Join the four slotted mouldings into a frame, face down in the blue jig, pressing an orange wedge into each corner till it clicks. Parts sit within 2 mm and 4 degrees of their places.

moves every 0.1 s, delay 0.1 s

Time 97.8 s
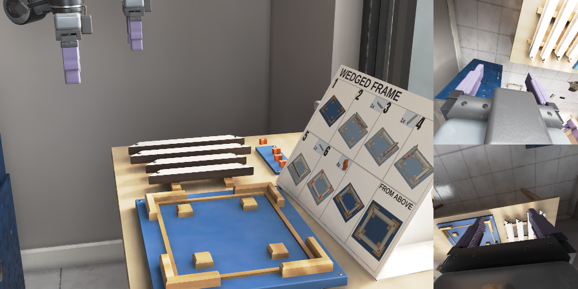C520 R426570545500600500479500598094e400471483 L447569631500600500521500402094e368546663

hold
B499499503
B498496510
B496492519
B494488529
B492485538
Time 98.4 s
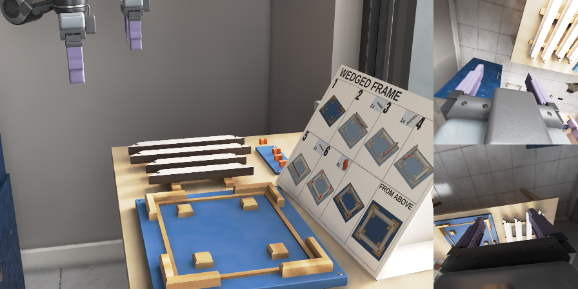C520 R428570546500600500475500597094e404471483 L445569633500600500525500403094e366546662

B490481546
B488478554
B487475561
B486473567
B486470572
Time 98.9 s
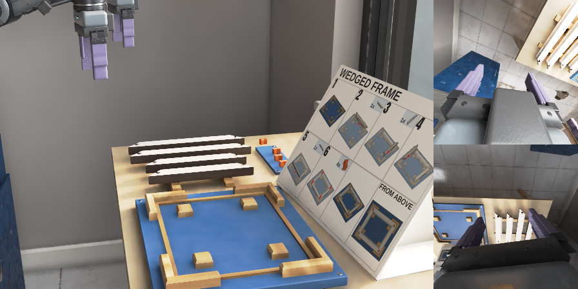C520 R436570554500600500456500590094e424471487 L436569642500600500544500410094e354546655

B485469575
B484468578
B484467579
B484467580
B485467579
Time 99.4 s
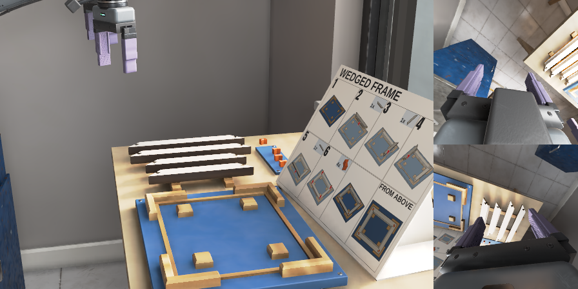C520 R446570567500600500432500573094e453471500 L420569652500600500568500427094e337546641

B485468577
B485470573
B486472569
B487474564
B488477558
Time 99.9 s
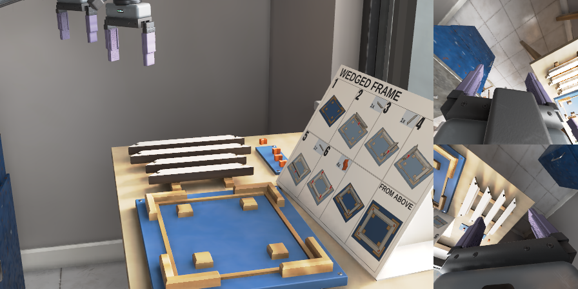C520 R451570582500600500414500551094e477471520 L403570656500600500586500449094e326546623

B489480550
B491483542
B493486533
B495490524
B497494515
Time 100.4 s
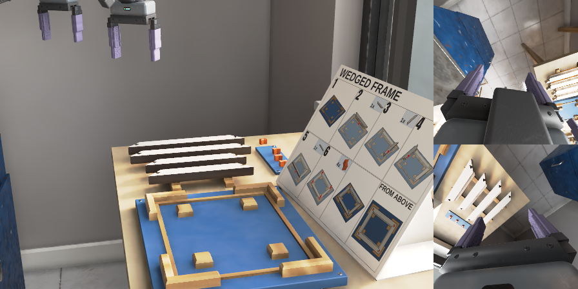C520 R452570591500600500407500537094e489471536 L393569657500600500593500463094e322546610

hold
hold
B500500500
R500502500 L500502500
R500508500e500508500 L500508500e500508500
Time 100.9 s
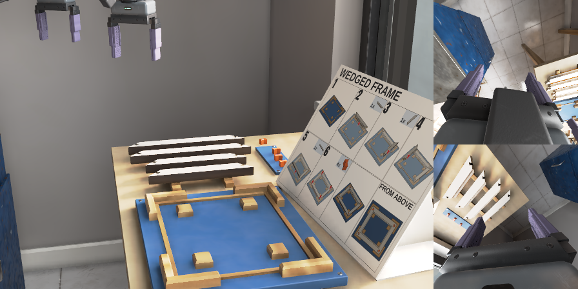C520 R452570593500600500406500535094e491471539 L391569657500600500594500465094e322546608

R500515500e500516500 L500515500e500516500
R500521499e500521500 L499522499e500521500
R500526500e500522501 L500526500e499522499
R500526500e500523502 L500526500e499522499
R500521500e500521500 L500521500e500521500
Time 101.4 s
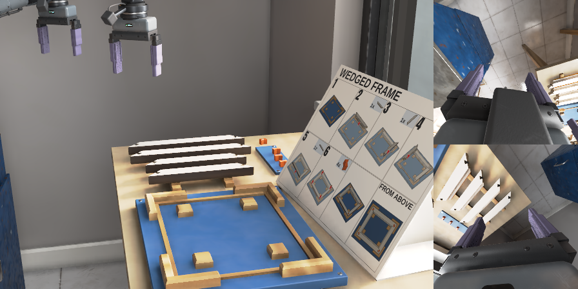C520 R452579593500600500406500535094e491479539 L391579657500600500594500465094e321554608

R500520500e500521500 L500520500e500521500
R500521500e500521500 L500521500e500521500
R500521500e500521500 L500521500e500521500
R500520500e500521500 L500520500e500521500
R500520500e500521500 L500519500e500521500
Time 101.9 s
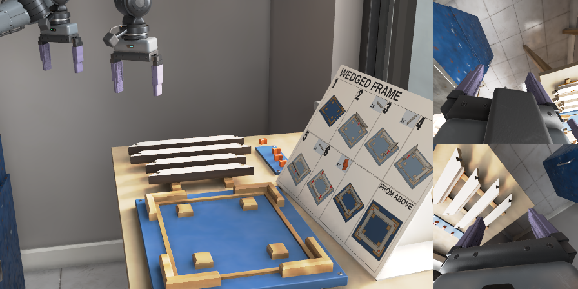C520 R452592593500600500406500535094e491491539 L391592657500600500594500465094e321566607

R500517500e500520499 L500516500e501520501
R500510500e500515498 L500511500e501516501
R500503500
hold
hold
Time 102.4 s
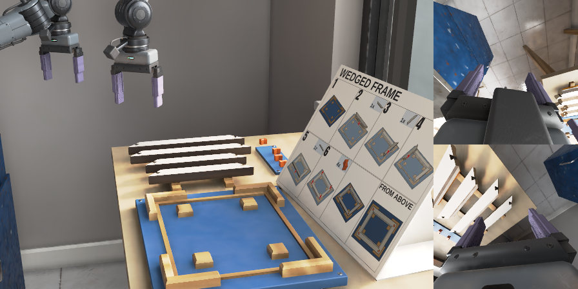C520 R452598593500600500406500535094e491500538 L391598657500600500594500465094e322574608

hold
hold
R502502500500502500460
R506504499500506500500 L500500500
R515510496500514500500
R523516494500523500500
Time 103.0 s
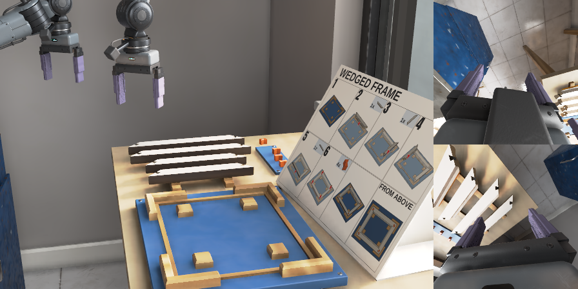C520 R453599593500600500408500539094e491500538 L391598657500600500594500465094e322574608

R529520492500529500500
R533521492500533500500
R535522491500534500500
R534523491500533499500
R531521492500531499500
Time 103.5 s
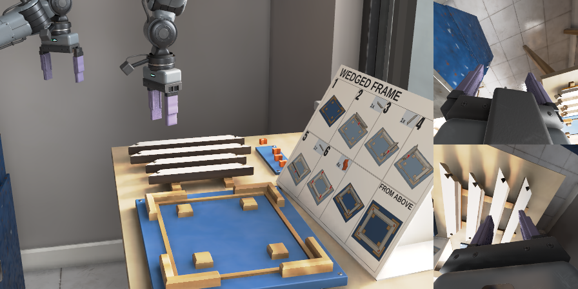C520 R469610589499600500441500581054e490503529 L391598657500600500594500465094e322574608

R526519494501526500500
R517516496501517500500
R509513497500509500500
R503508500
hold
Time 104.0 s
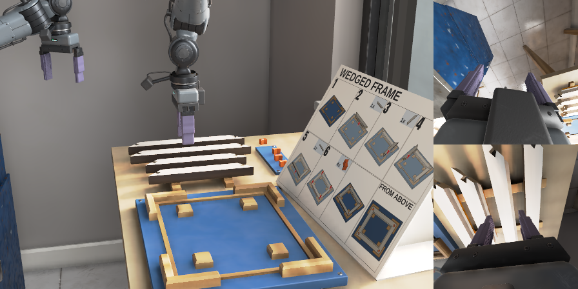C520 R481619586500600500479500598054e490505528 L391598657500600500594500465094e322574608

hold
hold
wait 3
R500507500
R500515499500500499500
R500519499
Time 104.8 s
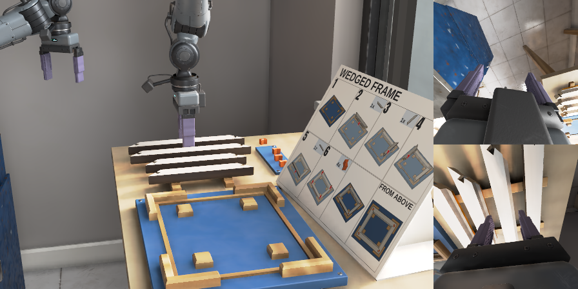C520 R481621586500600500479500598054e490505529 L391598657500600500594500465094e322574608

R500517499
R500510499
hold
hold
R500500500
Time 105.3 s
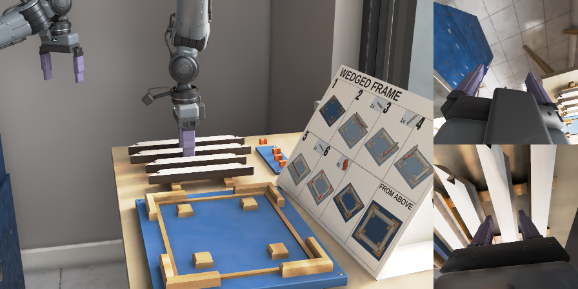C520 R481628585501600500479500598054e490507532 L391598657500600500594500465094e322574608

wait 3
R500500500500500500460
R500500500500500500460
R500500500500500500460
hold
hold
R500500500500500500460
R500500500500500500469
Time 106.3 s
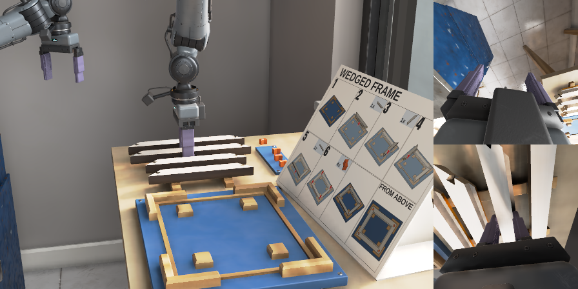C520 R481628586501600500479500598031e490507532 L391598657500600500594500465094e322574608

hold
R500496500
R500489500
R501481500
R501473499
R505475491500495500500
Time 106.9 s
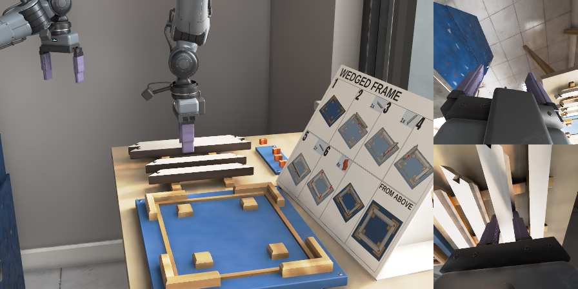C520 R481624585501600500479500598031e490506529 L391598657500600500594500465094e322574608

R512487477500489500500
R519497462500483500500
R526500451500477500500
R529500445500474500500
R530500443499473500500
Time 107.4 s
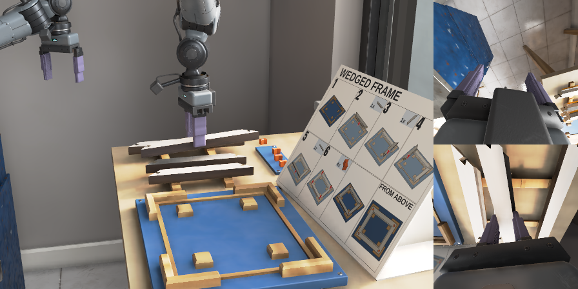C520 R489617570500600500455500589031e486503511 L391598657500600500594500465094e322574608

R530500444499473500500
R530500444500473500500
R530499443500473499500
R531499443500472499500
R531500443500472500500
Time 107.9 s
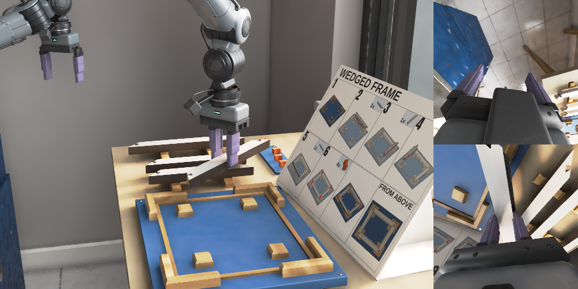C520 R505617539500600500417500556031e476499491 L391598657500600500594500465094e322574608

R530500444499473500500e492491489
R530500443499473499500e495494494
R529500444500473499500e498494498
R528499446500474500500e502495503
R526499452499476500500e506499508
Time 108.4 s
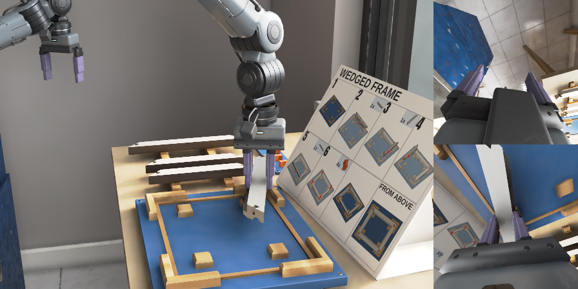C520 R522617508500600500400500507031e473494487 L391598657500600500594500465094e322574608

R520502465499482499500
R510507481500491499500
R503507492500496500500
hold
hold
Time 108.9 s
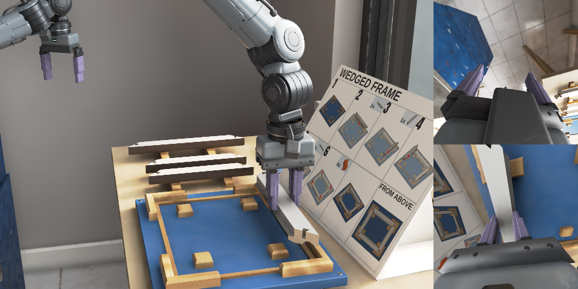C520 R530619491500600500402500480031e475495490 L391598657500600500594500465094e322574608

hold
hold
hold
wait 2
R500503500
R501508500
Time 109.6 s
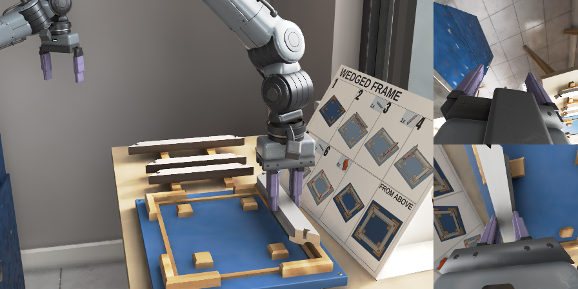C520 R530619491500600500402500479031e475495490 L391598657500600500594500465094e322574608

R501512501
R501514501
R500513500
R499511500
R500506500
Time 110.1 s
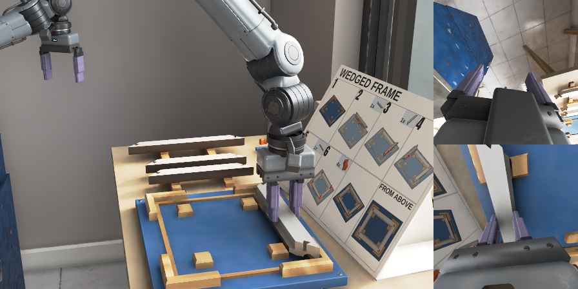C520 R530625492500600500402500479031e478499494 L391598657500600500594500465094e322574608

hold
R500501500500500501500
L500500500
R500501500500500500500
hold
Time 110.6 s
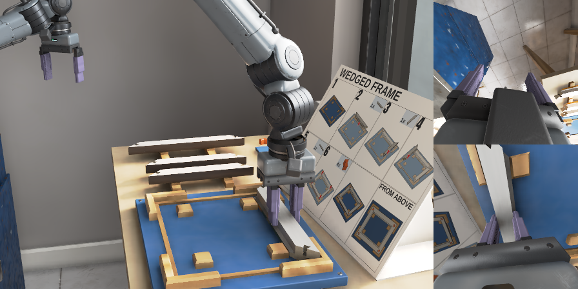C520 R530627492499600500402499479031e479500495 L391598657500600500594500465094e322574608

hold
R500501500500500500523
hold
hold
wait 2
R500500499
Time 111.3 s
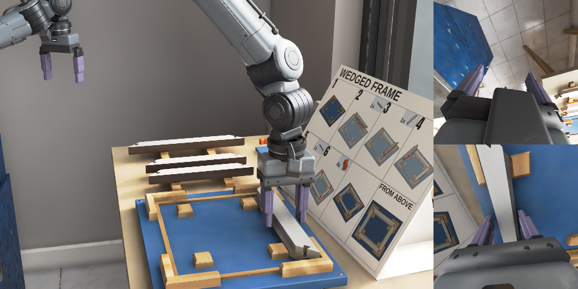C520 R530627492500600500402500479054e479500495 L391598657500600500594500465094e322574608

R499496499
R500489500
R498485504500502500500
R494484511500507500500
R486488524500514500500
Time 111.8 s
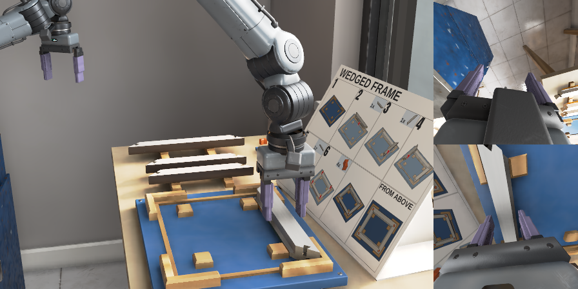C520 R530624492500600500402500480054e477497493 L391598657500600500594500465094e322574608

R477495540500523500500
R472500552500529500500e493504490
R469501556500531501500
R469500556500532501500
R469500557500533500500
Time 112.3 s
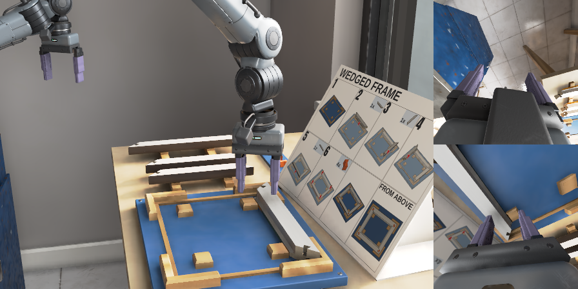C520 R518620514500600500403500524054e473497487 L391598657500600500594500465094e322574608

R469500557501532500500
R468501556501532501500
R468501556500533501500
R469500557500533500500
R470500555500532500500
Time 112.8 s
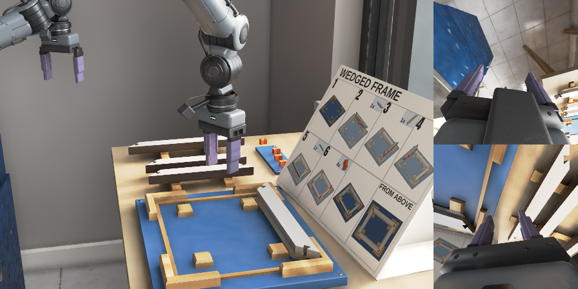C520 R501620545500600500435500576054e478501495 L391598657500600500594500465094e322574608

R471500551500530500500
R477500541500524500500
R486500526501515501500
R493500511501508501500
R498500502500503500500
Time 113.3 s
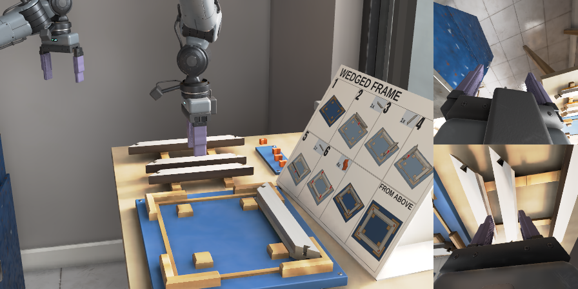C520 R488620569500600500477500597054e486504511 L391598657500600500594500465094e322574608

hold
R500500501
hold
hold
hold
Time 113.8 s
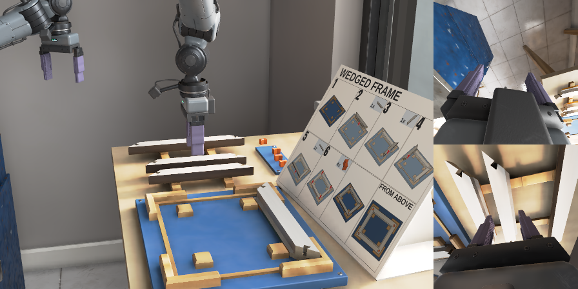C520 R487620570500600500479500598054e486504512 L391598657500600500594500465094e322574608

hold
R500508499
R500516499500500501500
R500519500
R501518499
R500511500
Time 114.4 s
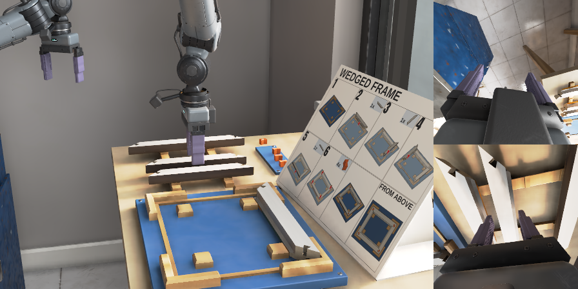C520 R487627570499600500479500598054e487505516 L391598657500600500594500465094e322574608

hold
R500500500
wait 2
R500500500500500500460
R500500500500500500460
R500500500500500500460
hold
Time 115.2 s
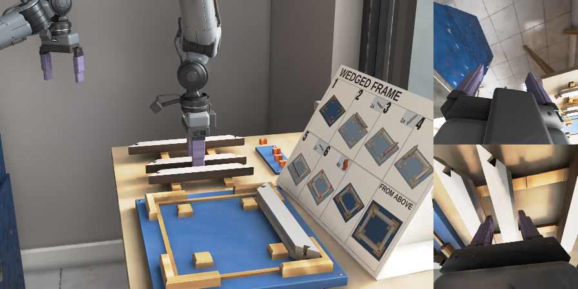C520 R487628570499600500479500598054e488506517 L391598657500600500594500465094e322574608

R500500500500500500460
R500500500500500500468
R500499500
R500494500
R500486500
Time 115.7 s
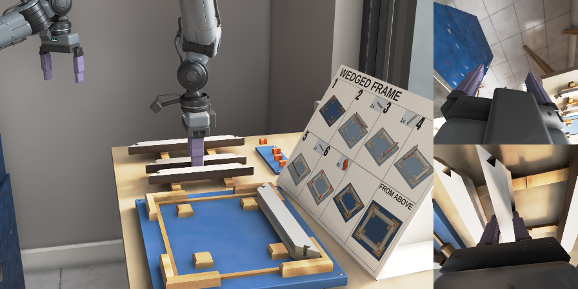C520 R487628570499600500479500598031e488506517 L391598657500600500594500465094e322574608

R500477500
R501471499500498500500
R501478496500493500500
R501490493500486500500
R502498488500477500500
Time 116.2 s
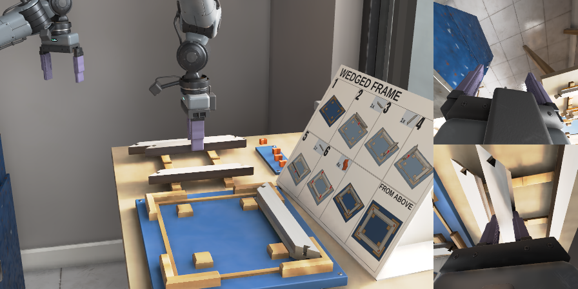C520 R487617569499600500475499597031e485503510 L391598657500600500594500465094e322574608

R504500483500469500500
R505500480500465500500
R505500480500464500500e492498483
R504500481500463500500e492498484
R504500481500463500500e492498484
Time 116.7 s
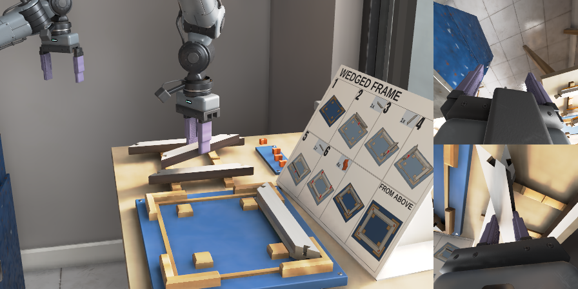C520 R489617561499600500431499572031e482502502 L391598657500600500594500465094e322574608

R505500481500464499500
R504500479500464499500
R504499480500463500500
R504500481500463500500
R505500481500463500500e493496488
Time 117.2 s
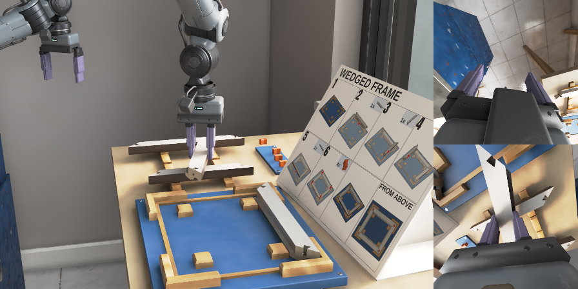C520 R491617549500600500400499504031e478499494 L391598657500600500594500465094e322574608

R505500480500463500500
R504500480500463500500
R504499480500463500500
R504499480500463500500
R505500481500463499500e493492491
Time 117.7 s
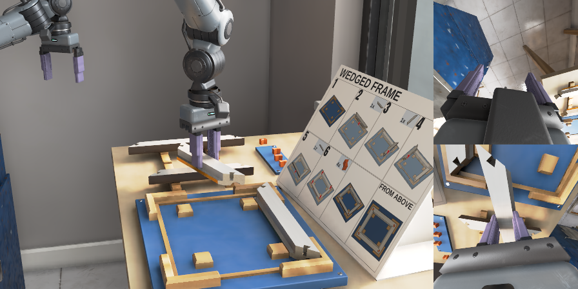C520 R494617538499600500421499438031e474495489 L391598657500600500594500465094e322574608

R504500481501463500500e493495492
R504500480500464500500e493492492
R505500480500463500500
R504500481500464500500
R504500483500468500500
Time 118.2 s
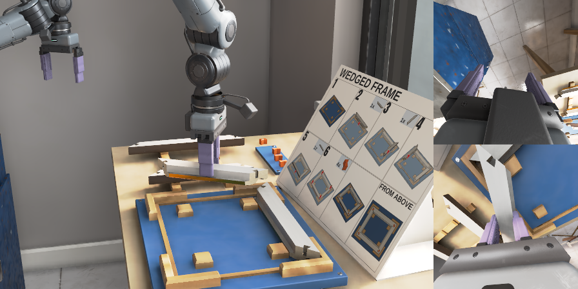C520 R496617529500600500473500404031e471491485 L391598657500600500594500465094e322574608

R503500486500474500500
R502504492500484500500
R501507496500493499500
R500505499500497500500
R500502500500499500500
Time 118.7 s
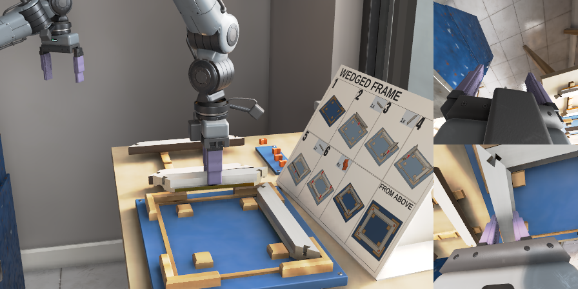C520 R497618521500600500520500402031e471488486 L391598657500600500594500465094e322574608

R500500500
hold
hold
hold
hold
R500504500e500504499
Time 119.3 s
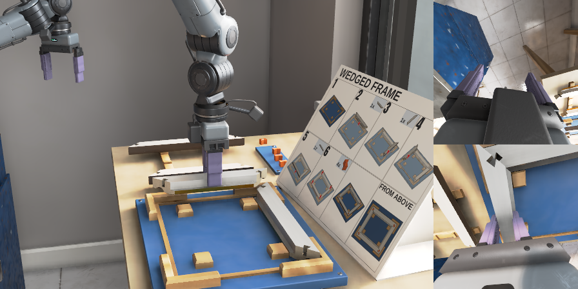C520 R497619521500600500521500402031e471488486 L391598657500600500594500465094e322574608

R500509500500500499500
R500513500
R500515500
R500514500
R500510500
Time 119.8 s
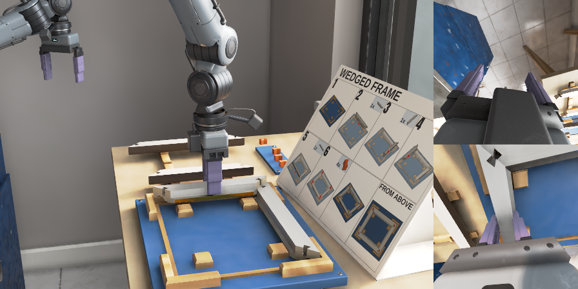C520 R497624521501600500521500402031e473491488 L391598657500600500594500465094e322574608

R500506500
hold
R500501500
hold
hold
R500501500501500500523
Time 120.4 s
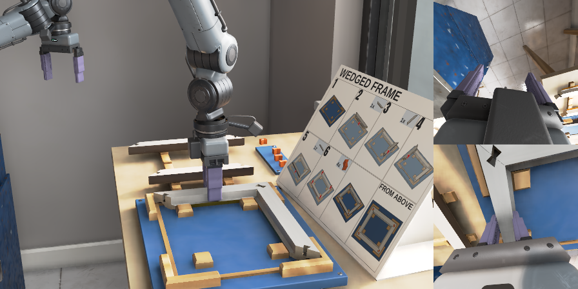C520 R497627521501600500521500402031e475493490 L391598657500600500594500465094e322574608

hold
hold
hold
hold
hold
